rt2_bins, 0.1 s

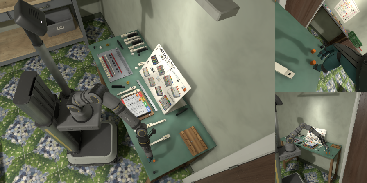R 493 -304 42, 0 0 -100, 27 -96 0, 28, tips 13 19 105, 20 59 106, 5 60 105. Base. Camera 401 -559 1247, 3 51 -86, 100 -5 1

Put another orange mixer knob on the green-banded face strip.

0 128 129 122 128 128 128 167 128 128 128 128 128 128 128 128 128 128 128 128
